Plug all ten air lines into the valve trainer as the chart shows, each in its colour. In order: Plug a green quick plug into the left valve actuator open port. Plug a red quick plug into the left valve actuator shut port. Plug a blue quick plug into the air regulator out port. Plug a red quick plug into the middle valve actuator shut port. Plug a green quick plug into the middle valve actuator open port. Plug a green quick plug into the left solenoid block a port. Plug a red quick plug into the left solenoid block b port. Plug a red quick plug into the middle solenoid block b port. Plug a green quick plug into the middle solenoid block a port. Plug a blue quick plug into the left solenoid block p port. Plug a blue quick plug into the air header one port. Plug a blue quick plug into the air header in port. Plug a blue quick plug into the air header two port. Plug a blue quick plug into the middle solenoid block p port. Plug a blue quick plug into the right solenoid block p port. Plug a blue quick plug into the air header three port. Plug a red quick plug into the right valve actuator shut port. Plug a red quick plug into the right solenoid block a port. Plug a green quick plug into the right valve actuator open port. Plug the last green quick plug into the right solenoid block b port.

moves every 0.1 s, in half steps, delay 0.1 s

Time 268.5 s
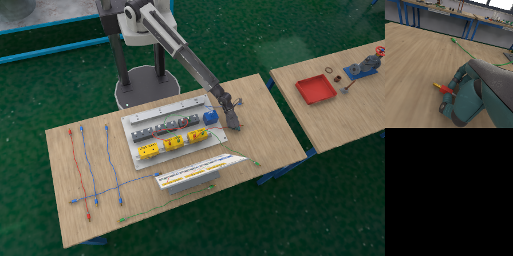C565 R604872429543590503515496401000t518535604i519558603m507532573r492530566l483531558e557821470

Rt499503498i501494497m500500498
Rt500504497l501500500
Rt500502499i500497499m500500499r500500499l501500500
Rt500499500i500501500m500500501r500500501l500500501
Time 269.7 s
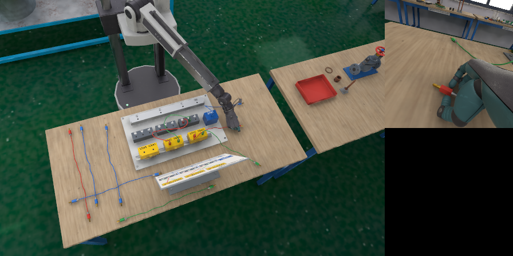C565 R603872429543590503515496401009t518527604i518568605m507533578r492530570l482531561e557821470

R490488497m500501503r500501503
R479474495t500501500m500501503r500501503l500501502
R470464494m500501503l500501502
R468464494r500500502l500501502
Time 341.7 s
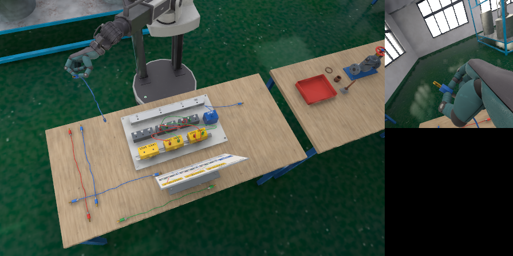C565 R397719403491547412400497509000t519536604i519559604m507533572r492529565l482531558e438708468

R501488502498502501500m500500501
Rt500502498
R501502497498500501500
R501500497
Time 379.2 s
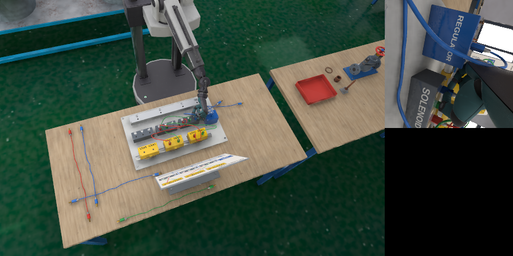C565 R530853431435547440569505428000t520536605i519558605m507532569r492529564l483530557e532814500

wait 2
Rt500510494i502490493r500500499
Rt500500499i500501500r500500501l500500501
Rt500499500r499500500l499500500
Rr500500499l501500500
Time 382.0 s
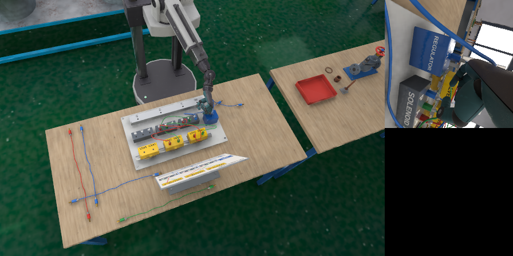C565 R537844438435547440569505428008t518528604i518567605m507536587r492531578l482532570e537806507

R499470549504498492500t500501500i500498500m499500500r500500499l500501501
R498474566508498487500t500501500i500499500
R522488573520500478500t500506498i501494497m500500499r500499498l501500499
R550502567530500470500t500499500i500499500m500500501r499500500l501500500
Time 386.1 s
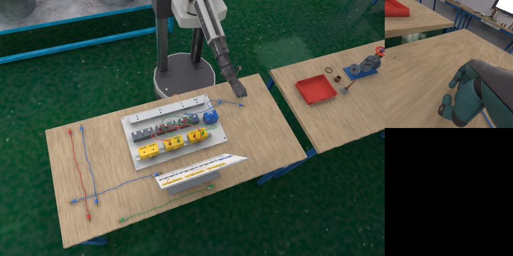C565 R617865494526595519561500421003t518532604i518563605m506536587r491531579l482532570e577809526

B497527500
B498516500
hold
hold
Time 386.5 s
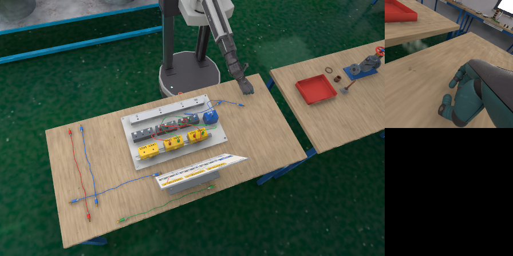C565 R626865498526595519561500421003t518532604i518563605m506536587r491531579l482532570e584809529

hold
hold
R496482499500504500500t500499500
R486466497499512503500t500496500i500504500
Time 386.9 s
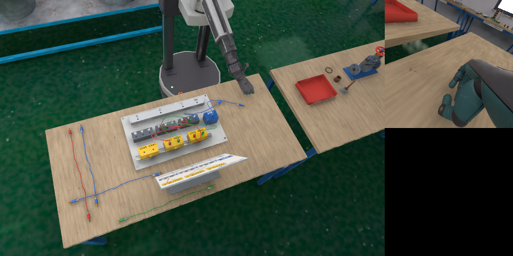C565 R626864498526595519561500421003t518532604i518563605m506536587r491531579l482532571e584808530

R471460491500526506500t500495501
R461466486503538509500t500496500
R458476479503544509500
R458488471503548508500
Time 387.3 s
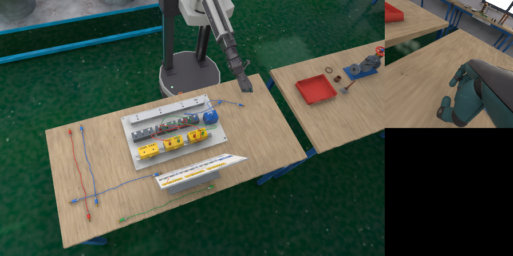C565 R619857496525596515543503410009t518528604i518567605m506536587r491531579l482532571e582800534

R460496461500550506500
R461502457498552505500
R465508449492550503500
R466516442492548501500
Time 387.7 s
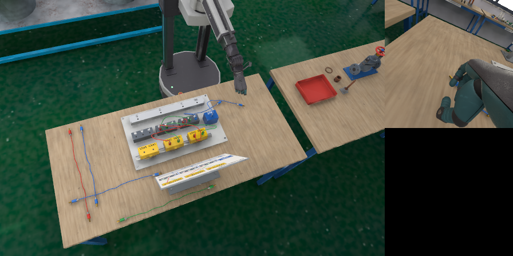C565 R611856488525597506508504400010t518527604i518567605m506536587r491531579l482532571e583800534

R471524438491544499500
R476530439489540498500
R482534451491528499500
R490534467496516499500
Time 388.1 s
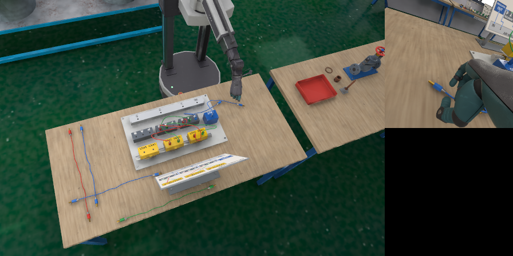C565 R605861476527596492479497402010t518527604i518567605m506536587r491531579l482532571e585807528

R496522482498508501500
R498510494
hold
hold
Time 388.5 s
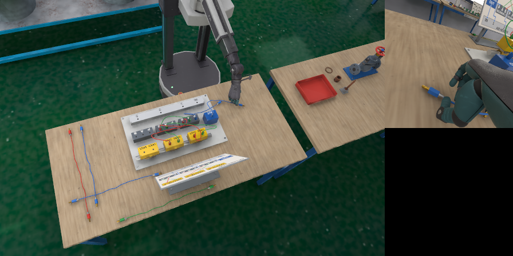C565 R604865473526596489474496403010t518527604i518567605m506536587r491531579l482532571e586810527

R517506494
R532512488500502500500
R532520488
R523526492
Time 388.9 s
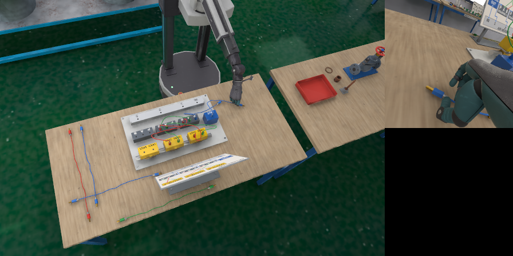C565 R609867471526596489473496404010t518527604i518567605m506536587r491531579l482532571e591812525

R511526496
R506522498
R501518497
R501516497
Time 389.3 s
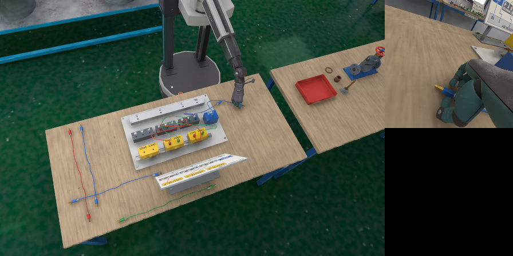C565 R611872471526596489473496404010t518527604i518567605m506536587r491531579l482532571e593816525

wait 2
Ri499501500
hold
Rt500501501i500499500
Rt500504501i501496500
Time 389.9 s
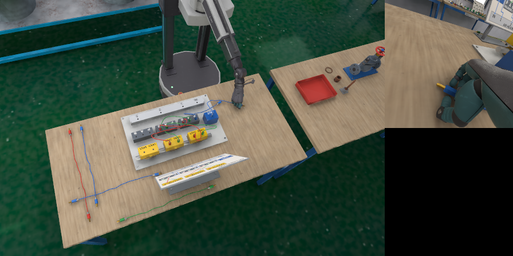C565 R611873471526596489473496404009t518528603i518568605m506536587r491531579l482532571e593817524

hold
Rt499504501i500495500
Ri500495499
Rt499502501i500495499
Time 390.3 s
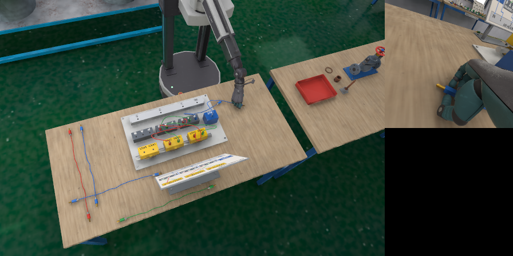C565 R611873471526596489473496404003t518532603i518562605m506536587r491531579l482532571e593816524

Rt500502501i501495499
Rt500499500i500499499
Rt500502499i501497498m500500498r500500498l501500499
Rt500506497i501494496m500498496r500499496l502499496
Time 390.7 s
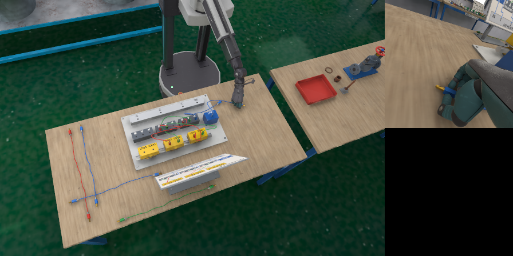C565 R611873471526596489473496404001t518532603i519560604m506536587r491531578l482532570e593817524

Rt500508497i501492496m500498496
R499496498m501498496r500499496l502499496
R499488498t500504499i501494498m501498496r500499496l501499496
R497480499t500503499i501495498m500498496r500499496
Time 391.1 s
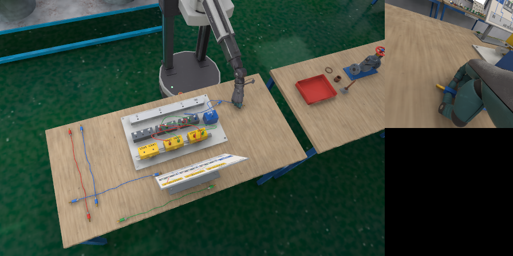C565 R611872471526596489473496404000t518535604i519558603m507533582r492530574l483531565e593816525

R497476499t500504497m500499496r500499496l501500497
R496468499t499502498i500498499m500499496r500499496l501500497
R494464500m500499496r500499496
R494474500m500500497r500499496l500500498
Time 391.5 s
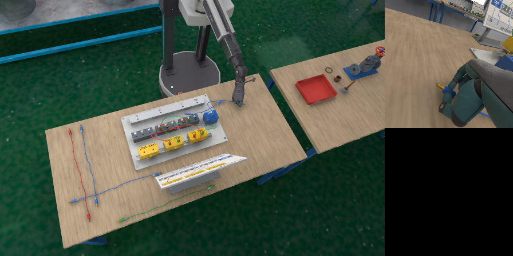C565 R610865471526596489473496404000t518535604i519558604m507532577r492529570l484530561e592810525

Rm500500497r500500496l500501499
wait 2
Rm500501498r500501498
hold
R501498497
R509486490500496500500
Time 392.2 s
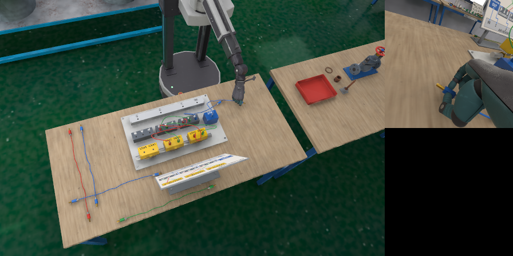C565 R610864471526596489473496404000t518535604i519558604m507533572r492529567l483531559e592809525

R520478480499490498500
R540482464499484498500
R558494447499478498500
R569508437500474500500
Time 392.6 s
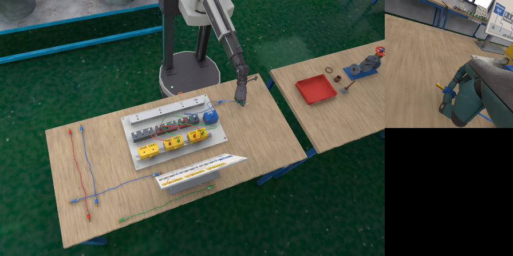C565 R616861466527596491481496402000t518535604i519558604m507533572r492529567l483531559e596807518

R569518433500474500500t500503497i501497499r500500497l501500500
R567524433500476500500t500504496i501496498m500500499l501500499
R561526438499478498500t500505496i501495498m500500498
R547526449497482499500i501494497r499500497
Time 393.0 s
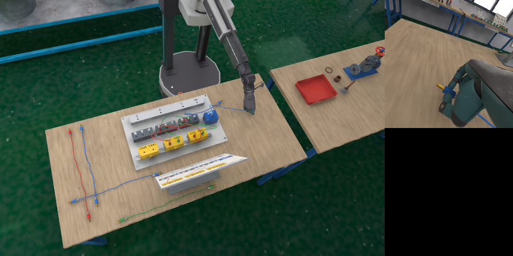C565 R631865453528596496500496400000t518536604i519559604m507533572r492529565l483531558e604812502

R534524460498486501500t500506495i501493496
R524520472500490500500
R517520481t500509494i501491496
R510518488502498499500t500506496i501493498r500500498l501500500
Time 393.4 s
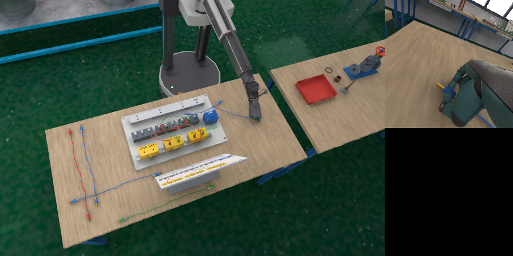C565 R638870445528596499509496400000t518536604i519558604m507533570r492529565l483531557e608816494

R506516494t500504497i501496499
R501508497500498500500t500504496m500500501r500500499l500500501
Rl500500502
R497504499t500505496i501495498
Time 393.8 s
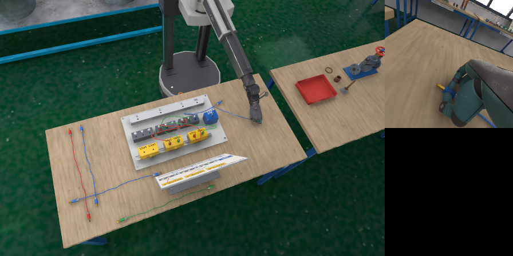C565 R639872444528596499510496401000t519536604i519558604m507533571r492529564l483531557e609817493

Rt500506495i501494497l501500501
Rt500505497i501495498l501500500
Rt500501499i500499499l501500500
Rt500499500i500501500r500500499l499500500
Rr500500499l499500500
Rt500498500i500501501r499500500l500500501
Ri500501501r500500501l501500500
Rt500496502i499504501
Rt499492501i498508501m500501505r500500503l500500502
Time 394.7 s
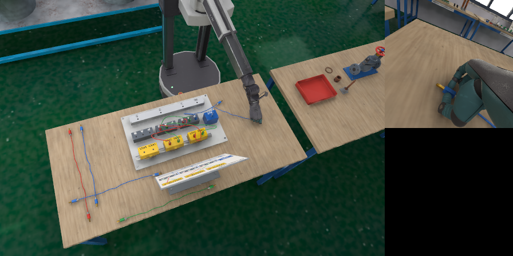C565 R639872444528596499510496401000t519533604i519561605m507533571r492529565l482531557e609818493

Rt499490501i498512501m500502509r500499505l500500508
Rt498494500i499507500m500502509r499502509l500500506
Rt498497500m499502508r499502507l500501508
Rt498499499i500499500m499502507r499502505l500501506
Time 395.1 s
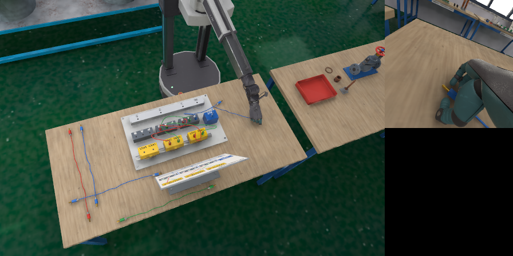C565 R639872444528596499510497401013t518525605i518571606m507535581r492530573l482531564e609818493

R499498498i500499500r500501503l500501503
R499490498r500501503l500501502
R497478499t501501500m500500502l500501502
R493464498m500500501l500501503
